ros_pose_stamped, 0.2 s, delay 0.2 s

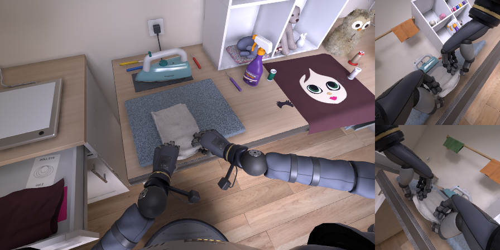R 429 -67 769, 34 33 -88, 63 61 48, 14, tips 15 33 124, 21 62 125, 4 62 125, -12 59 122, -28 60 109. L 402 20 769, 47 -10 -88, -86 18 -48, 15, tips 15 -32 124, 21 -61 125, 4 -62 125, -13 -57 121, -28 -59 109. Base. Head -4 55. Camera 120 -5 1362, 57 -4 -82, -7 -100 0
right_pose: {position: {x: 0.4292, y: -0.0672, z: 0.7694}, orientation: {x: 0.377, y: 0.893, z: 0.227, w: 0.095}}
right_gripper: {position: 0.0141}
right_thumb: {thumb_x: 0.0151, thumb_y: 0.0330, thumb_z: 0.1237}
right_index: {index_x: 0.0207, index_y: 0.0621, index_z: 0.1251}
right_middle: {middle_x: 0.0039, middle_y: 0.0622, middle_z: 0.1249}
right_ring: {ring_x: -0.0125, ring_y: 0.0586, ring_z: 0.1220}
right_little: {little_x: -0.0278, little_y: 0.0602, little_z: 0.1095}
left_pose: {position: {x: 0.4022, y: 0.0202, z: 0.7692}, orientation: {x: -0.610, y: 0.753, z: -0.195, w: 0.155}}
left_gripper: {position: 0.0148}
left_thumb: {thumb_x: 0.0153, thumb_y: -0.0317, thumb_z: 0.1241}
left_index: {index_x: 0.0210, index_y: -0.0605, index_z: 0.1252}
left_middle: {middle_x: 0.0038, middle_y: -0.0624, middle_z: 0.1251}
left_ring: {ring_x: -0.0130, ring_y: -0.0574, ring_z: 0.1212}
left_little: {little_x: -0.0276, little_y: -0.0594, little_z: 0.1091}
base: {forward: 0.0000, left: 0.0000, turn_left: 0.000}
head: {pan: -0.070, tilt: 0.961}

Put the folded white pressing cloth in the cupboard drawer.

right_pose: {position: {x: 0.4317, y: -0.0655, z: 0.7694}, orientation: {x: 0.387, y: 0.907, z: 0.152, w: 0.064}}
right_gripper: {position: 0.0022}
right_thumb: {thumb_x: 0.0165, thumb_y: 0.0450, thumb_z: 0.1204}
right_index: {index_x: 0.0207, index_y: 0.0564, index_z: 0.1236}
right_middle: {middle_x: 0.0040, middle_y: 0.0594, middle_z: 0.1240}
right_ring: {ring_x: -0.0125, ring_y: 0.0573, ring_z: 0.1220}
right_little: {little_x: -0.0278, little_y: 0.0600, little_z: 0.1095}
left_pose: {position: {x: 0.4053, y: 0.0200, z: 0.7696}, orientation: {x: -0.620, y: 0.766, z: -0.132, w: 0.105}}
left_gripper: {position: 0.0044}
left_thumb: {thumb_x: 0.0158, thumb_y: -0.0423, thumb_z: 0.1206}
left_index: {index_x: 0.0210, index_y: -0.0556, index_z: 0.1235}
left_middle: {middle_x: 0.0038, middle_y: -0.0601, middle_z: 0.1240}
left_ring: {ring_x: -0.0130, ring_y: -0.0567, ring_z: 0.1212}
left_little: {little_x: -0.0273, little_y: -0.0589, little_z: 0.1092}
base: {forward: 0.0000, left: 0.0000, turn_left: 0.001}
head: {pan: -0.071, tilt: 0.960}
